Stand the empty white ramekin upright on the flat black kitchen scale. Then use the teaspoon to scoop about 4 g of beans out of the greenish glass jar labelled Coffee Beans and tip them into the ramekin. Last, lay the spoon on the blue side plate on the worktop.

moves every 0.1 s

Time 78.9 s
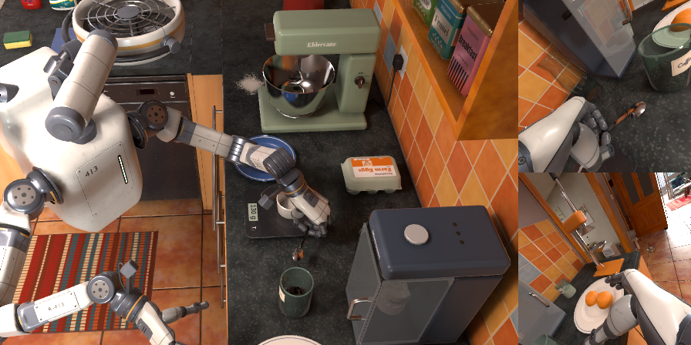C548 R475740358591537518520500402096t515488623i521606624m504606625r487607622l472604602e362741362 L533765437500600500412500547000t518467606i520447607m506464591r489455593l479459555e487755499

L473499485501495503500
L475498486501492503500
L477498488502490504500
L479499489502488505500
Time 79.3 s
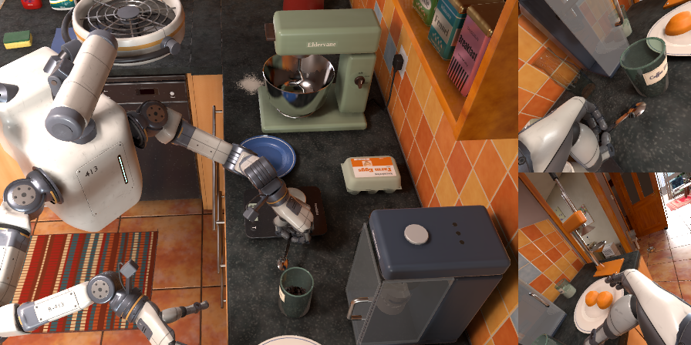C548 R475740358591537518520500402096t515488623i521606624m504606625r487607622l472604602e362741362 L520764431494600502406494534000t518467606i520447607m506464591r489455593l479459555e486756492

L479500488502487506500e504489486
L479500489502487506500e514472498
L480500491502486506500e517463503
L480500492503485506500e514462499
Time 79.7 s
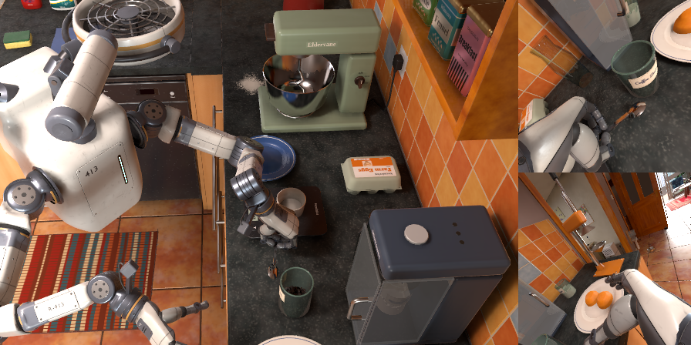C548 R475740358591538518520500402096t515488623i521606624m504606625r487607622l472604602e362741362 L512764426486599503402486517000t518467606i520447607m506464591r489455593l479459555e491746489

L480499491502485506500e510464494
L480500491502486506500e506470490
L480500491502486506500e503473486
L481500490502486506500e501476486
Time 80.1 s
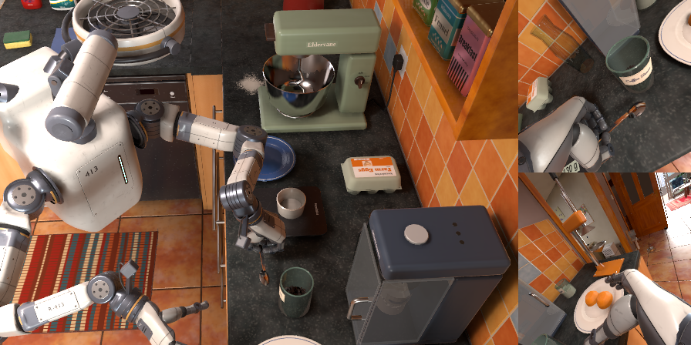C548 R475740358591538518520500402096t515488623i521606624m504606625r487607622l472604602e362741362 L501764422476597502403477492000t518467606i520447607m506464591r489455593l479459555e494732484

L483499491501487506500e499482485
L486499493501488508500e499486490
L489500495500489509500e499490493
L494500496499490510500e499495495
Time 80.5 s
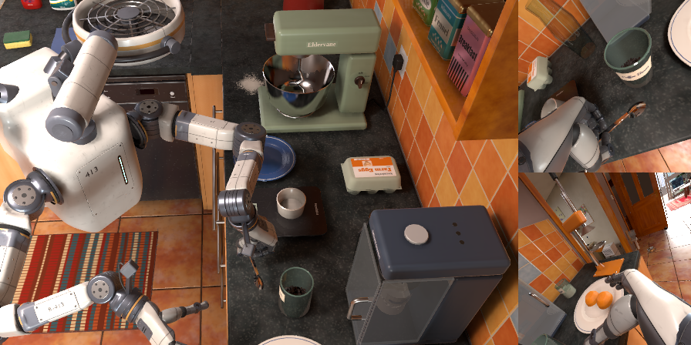C548 R475740358591538518520500402096t515488623i521606624m504606625r487607622l472604602e362742362 L496764419467594499409467476000t518467606i520447607m506464591r489455593l479459555e494726480

L498501497498491511500e500496499
L500502498497491512500e502493504
L501501499497491512500
L501500500497492512500e502494505
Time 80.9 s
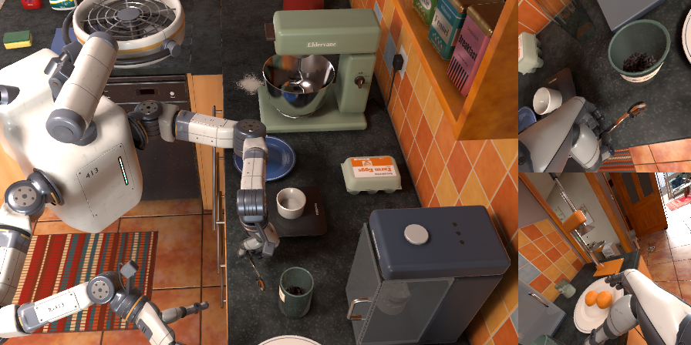C548 R475740358591538518520500402096t515488623i521606624m504606625r487607622l472604602e362742362 L495764417449585488422449465000t518467606i520447607m506464591r489455593l479459555e494724480

L501501500497492512500
L501502499497492512500e502495504
L501502499498492513500
L501500499498492512500e501499504
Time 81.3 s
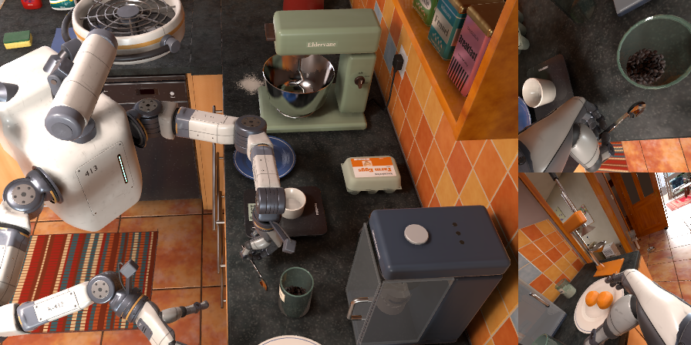C548 R475740358591537518520500402096t515488623i521606624m504606625r487607622l472604602e362741362 L494764417436574478438434458000t518467606i520447607m506464591r489455593l479459555e494722482

L500501499497491512500
L501501499497491512500
L501502500497492512500
L501502500497492512500
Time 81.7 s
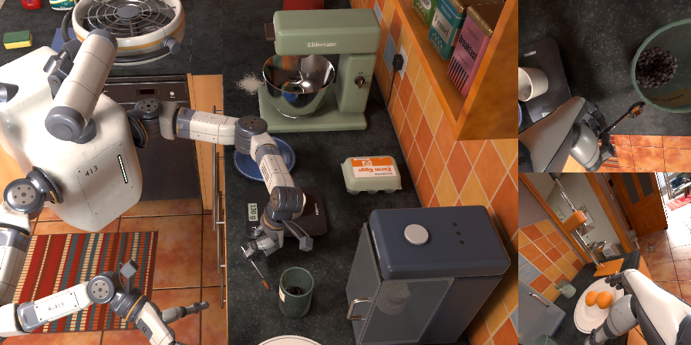C548 R475740358591538518520500402096t515488623i521606624m504606625r487607622l472604602e362741362 L494764416428562468454423455000t518467606i520447607m506464591r489455593l479459555e494724484

L500501499497492512500
L500501499497493511500
L500503500497494511500
L501503500497495511500
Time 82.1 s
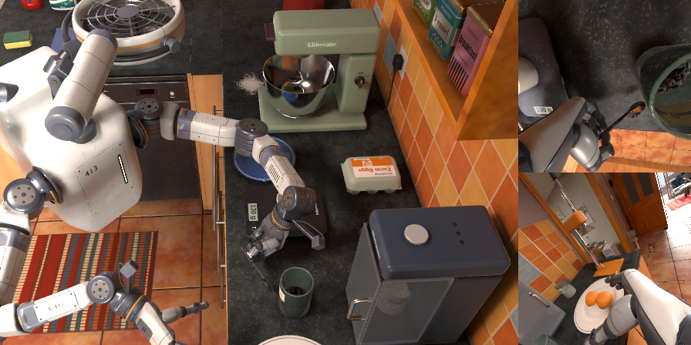C548 R475740358591537518520500402096t515488623i521606624m504606625r487607622l472604602e362741362 L494765415422545456476414455000t518467606i520447607m506464591r489455593l479459555e495728485

L500503500497495510500
L499503500497496510500
L500504501497496510500
L500504500497496510500
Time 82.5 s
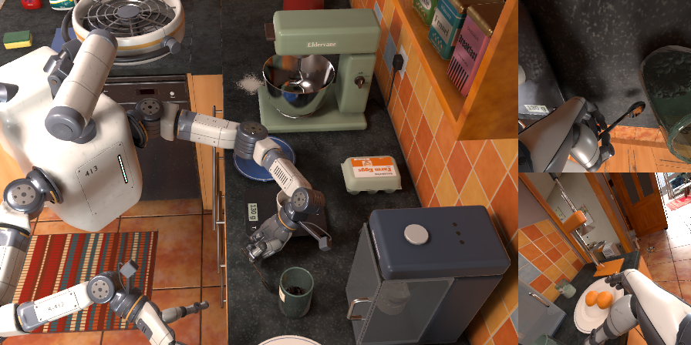C548 R475740358591537518520500402096t515488623i521606624m504606625r487607622l472604602e362741362 L494765415420530449493409458000t518467606i520447607m506464591r489455593l479459555e494731487

L500504500497496509500
L499503500497497508500
L500502500498498506500
L500502500499498504500
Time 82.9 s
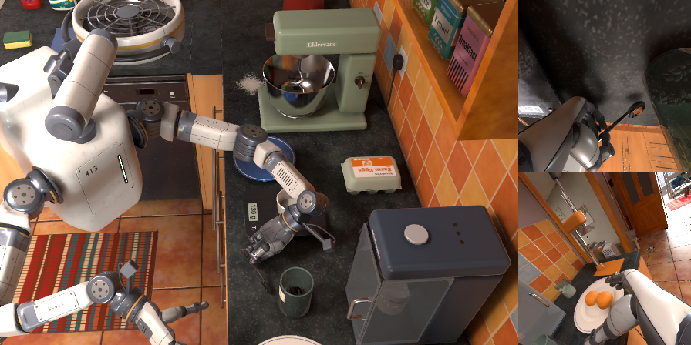C548 R475740358591537518520500402096t515488623i521606624m504606625r487607622l472604602e362741362 L494766415419519445504408461000t518467606i520447607m506464591r489455593l479459555e494735487

L499501500499499503500
L500500500
hold
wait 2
L500501500
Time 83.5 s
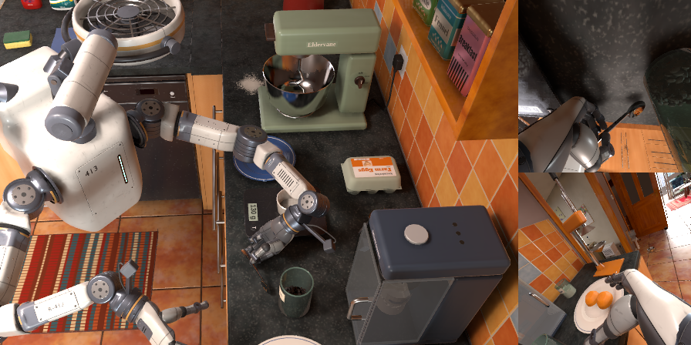C548 R475740358591537518520500402096t515488623i521606624m504606625r487607622l472604602e362741362 L494766415419517444506408462000t518467606i520447607m506464591r489455593l479459555e494735487

L500502500
L500502500
L500502500
hold
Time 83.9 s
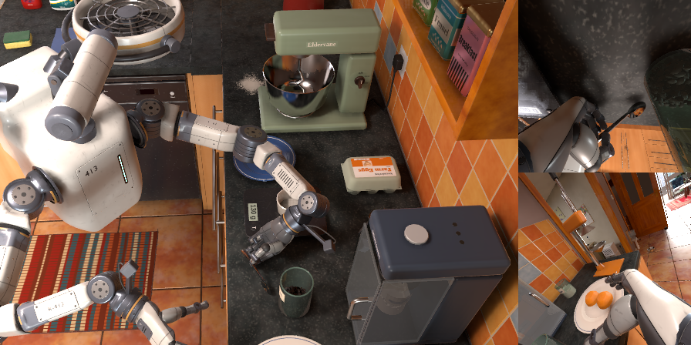C548 R475740358591537518520500402096t515488623i521606624m504606625r487607622l472604602e362741362 L494767415419517444506408462000t518467606i520447607m506464591r489455593l479459555e494736487

hold
hold
Li500502499m500500501r500501500
Lt501500500i500501500m500499500r500501500
Lt500502500i500498500m500500499r500499500
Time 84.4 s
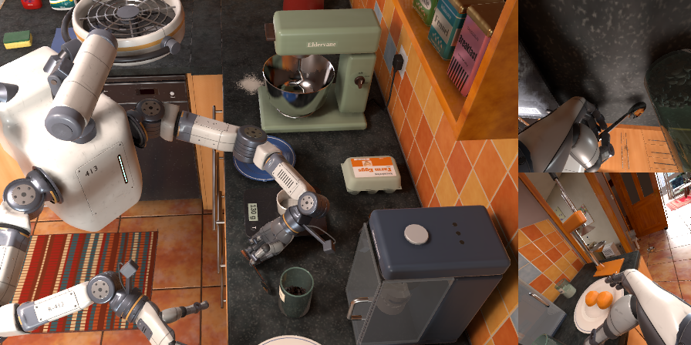C548 R475740358591537518520500402096t515488623i521606624m504606625r487607622l472604602e362741362 L494767415419517444506408462000t518467606i519447608m506464592r489456593l479459555e494736487

Lt500505502i500496500m500500499r500499500
Lt500505500i500495499
Lt500501500i500494500m500500499r500501498
Lt500498500i499491501m500498493r500505488l500501502
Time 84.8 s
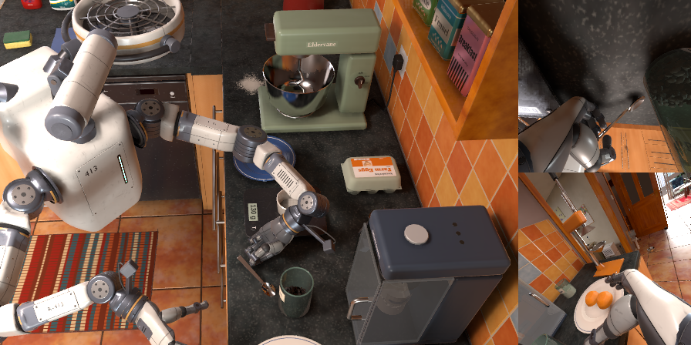C548 R475739358591537518520500402096t515488623i521606624m504606625r487607622l472604602e362741362 L494767415419517444506408462002t518471606i520445607m506464591r489455593l479459555e494735487

Li498490501r500505490
Li498490501
Li498491501r500501495l500500501
Lm500499499
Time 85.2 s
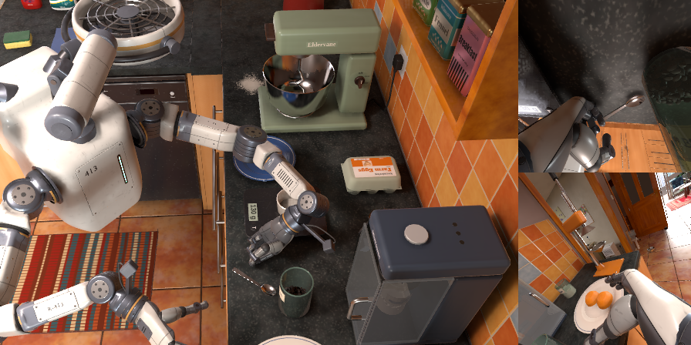C548 R475740358591537518520500402096t515488623i521606624m504606625r487607622l472604602e362741362 L494766414419518444506407463004t518469607i518438607m506462584r489460582l479460557e494735487

hold
hold
L501503502t499505500i498488501m500499498r500500495l500500501
L501502502i498487501m500497495r500501491
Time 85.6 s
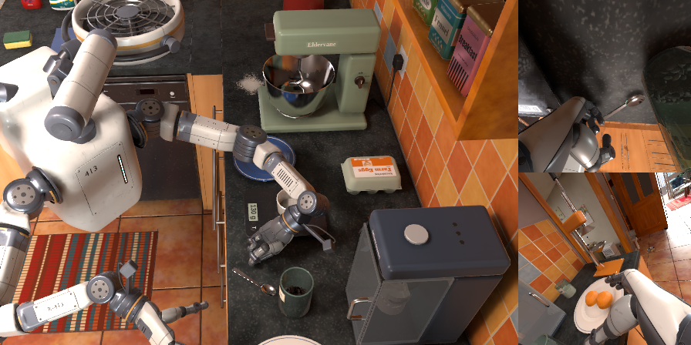C548 R475740358591537518520500402096t515488623i521606624m504606625r487607622l472604602e362741362 L494766414419518444506408462009t518471607i517434607m506461582r489460576l479460558e494735487

L501499502501500499500i498488501m500498496r501499492l500500502
L501498502502500497500i499491500m500497495r501500494
L501497501502501494500r501499497
L499496499503502490500i500498500m500498497r501499497l500501501
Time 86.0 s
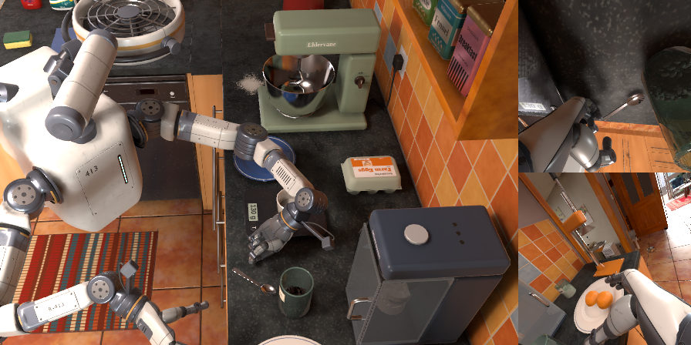C548 R475740358591538518520500402096t515488623i521606624m504606625r487607622l472604602e362741362 L494765415420526446498409459018t517474607i516424608m506457576r490460569l479460559e494733487

L498496498505502486500i501505500r500500498
L498498498505503484500i501508500r500500498
L498499498505503483500
L498499498506503483500i500504500r500500499e501486498
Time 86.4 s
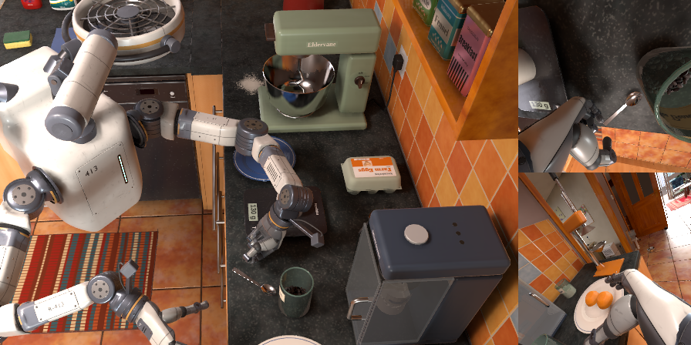C548 R475740358591537518520500402096t515488623i521606624m504606625r487607622l472604602e362741362 L493765414427549452474416453015t517474607i517431608m506457575r490460567l479461560e495729487

L498498498506503483500
L498499497506503483500
L497499497507502483500
L497500498508501484500
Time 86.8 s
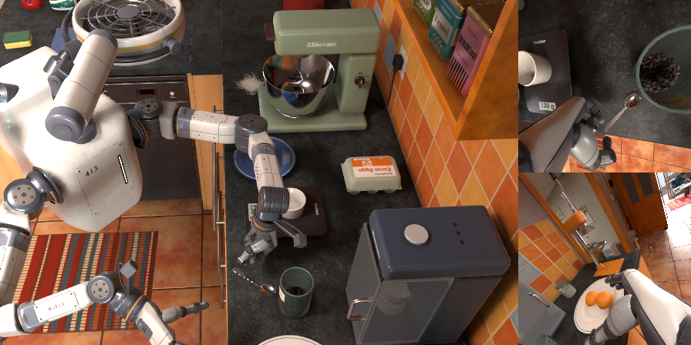C548 R475740358591537518520500402096t515488623i521606624m504606625r487607622l472604602e362741362 L493765413441571461453430446014t517474607i517432608m506457575r490460567l479461560e495724485

L497501498509499485500
L497501498510498485500
L497502498511496486500e495484483
L497503498512495487500e492476479
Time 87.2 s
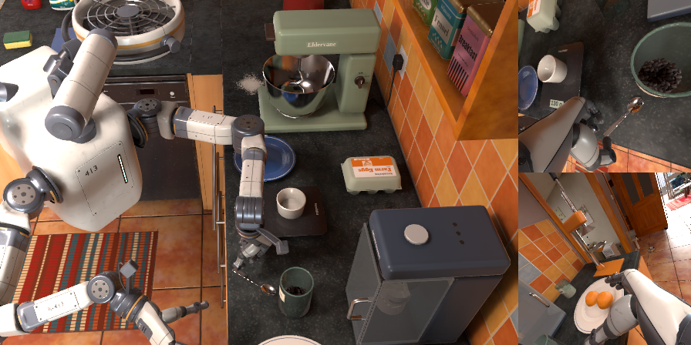C548 R475739358591537518520500402096t515488623i521606624m504606625r487607622l472604602e362741362 L492766413460587471442452434014t517474607i517432608m506457575r490460567l479461560e493719478

L497503497512495487500e490477479
L497502497511495486500e487478475
L497502498511495486500e485479475
L497503498512495487500e482482473
